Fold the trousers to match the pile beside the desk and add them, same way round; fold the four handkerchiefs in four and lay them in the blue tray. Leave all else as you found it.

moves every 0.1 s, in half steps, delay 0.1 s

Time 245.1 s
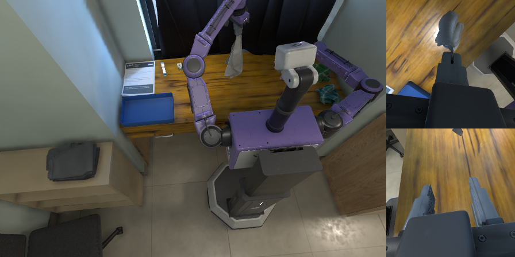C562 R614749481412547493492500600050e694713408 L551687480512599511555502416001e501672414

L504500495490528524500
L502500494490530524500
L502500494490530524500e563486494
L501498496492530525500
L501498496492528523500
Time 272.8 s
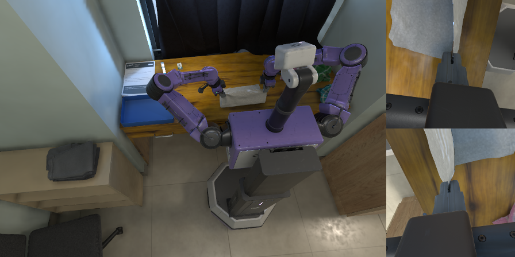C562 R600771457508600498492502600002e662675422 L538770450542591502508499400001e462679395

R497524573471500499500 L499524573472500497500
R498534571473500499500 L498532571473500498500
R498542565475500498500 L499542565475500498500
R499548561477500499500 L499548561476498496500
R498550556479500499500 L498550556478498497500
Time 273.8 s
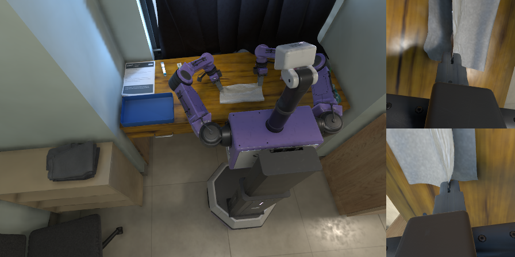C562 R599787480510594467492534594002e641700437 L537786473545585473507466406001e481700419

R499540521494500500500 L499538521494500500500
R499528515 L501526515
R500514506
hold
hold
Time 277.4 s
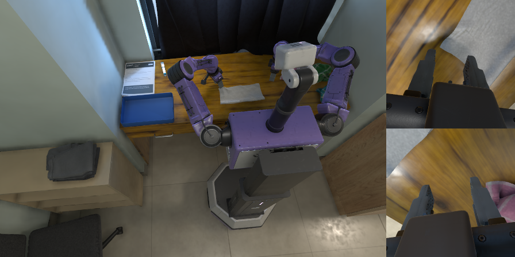C562 R619776486505600497541501591054e659683428 L534780478529595508556490418041e483681414

R551482485502542501500 L498500480491456510500
R551482485502542501500 L499500483491458510500
R551482485501542503500 L500500481491458510500
R551482485501540503500 L500500481491458510500
R551482485502542501500 L500500481491456510500e546474496
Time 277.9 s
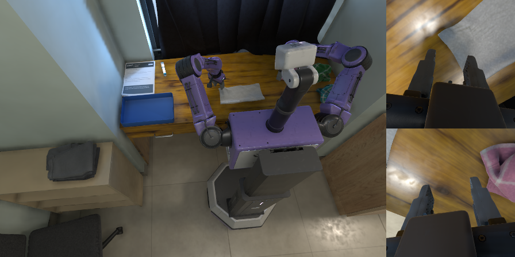C562 R630772483502600498567500575054e666678422 L533781474520598509580490441041e492673413

R551482485502542501500 L500500481490456511500e546478496
R551480487502542501500 L498500480490458511500e546480494
R551480487502540501500 L498500480491458510500e548482495
R551480485502540501500 L500498481491458510500
R551482485500540500500e527488469 L501498479491458510500
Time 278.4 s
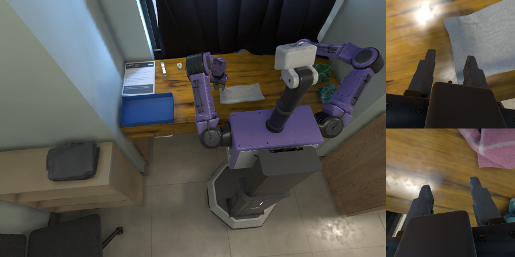C562 R641768481501600499586500551054e672674415 L533781470510599507595493470041e502668412

R551482485500542500500 L501500479491458510500
R552482488502542501500 L501500479491456510500
R552482488502542501500 L501500479491456510500
R542486489502534501500 L499500483491464508500
R526490492
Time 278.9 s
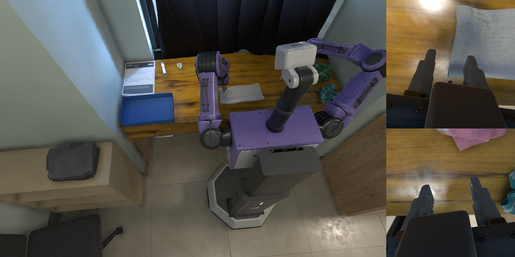C562 R652764478500600500597500522054e678671408 L533781466501600502600499502041e512665410

hold
L498500499
hold
hold
L506524500501504498500
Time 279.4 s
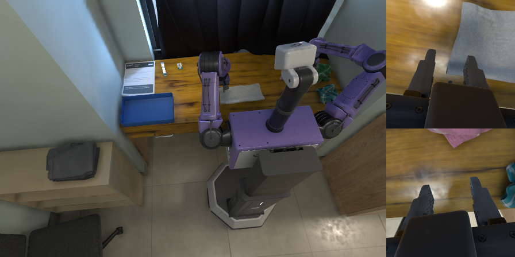C562 R654763477500600500599500517054e679670406 L533780465500600500600500508041e515665410

L513552500499508496500
L516574501500510494500
L516574501501510492500
L511552499500508494500
hold
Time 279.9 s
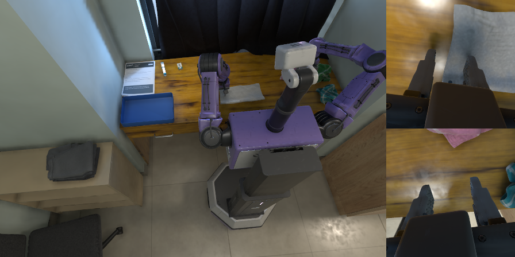C562 R654763477500600500599500517054e679670406 L536793465504600500600496502041e514673416

hold
L500500500
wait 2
L500502500
L500504500
L500506500
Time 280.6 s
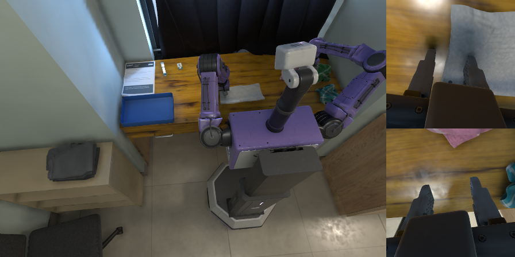C562 R654763477500600500599500517054e679670406 L536794465505600499600495501041e514674417

L500506500
L500506500
L500506500
L500506500
L500508500
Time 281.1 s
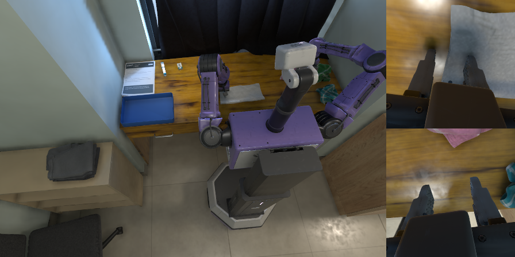C562 R654763477500600500599500517054e679670406 L536795465505600500600495501041e514674417

L500506500
hold
hold
hold
L500506500500500500500
L500506500499500502500
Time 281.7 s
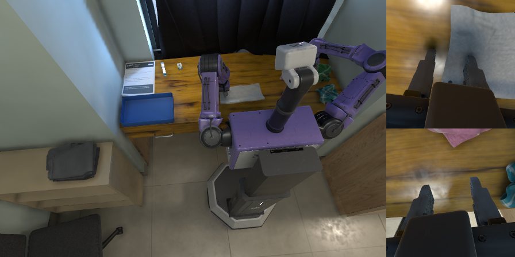C562 R654763477500600500599500517054e679670406 L536795465504600500600496501041e515674417

hold
L500504500499500502500
hold
L500506500
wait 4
L500506500500500500493
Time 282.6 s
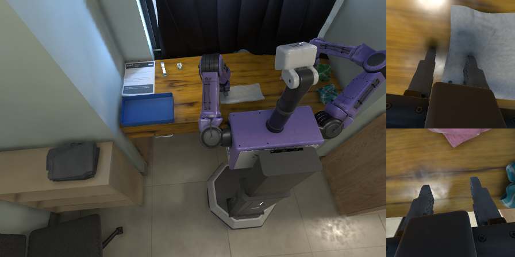C562 R654763477500600500599500517054e679670406 L536795465503600500600497501041e516674417

hold
L500506500500500500487
hold
L498506499499500497494
hold
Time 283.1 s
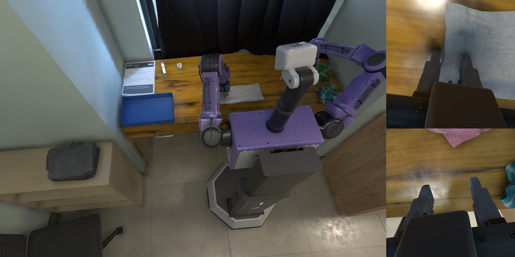C562 R654763477500600500599500517054e679670406 L537795465503600500600497501023e515674417

L496506499499500497493
L498506499501500498500
L501506498501500498493
L501506498499500497500
L501506498499500497494
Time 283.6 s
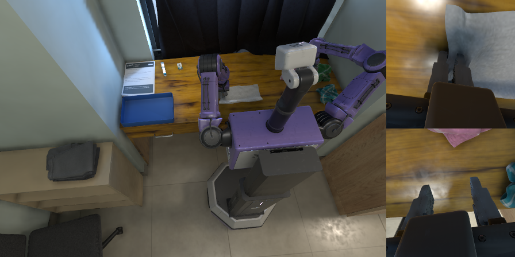C562 R654763477500600500599500517054e679670406 L536795465505600500600495501011e514674417

L499506497499500497494
L500510500
hold
L498508499
L498506499
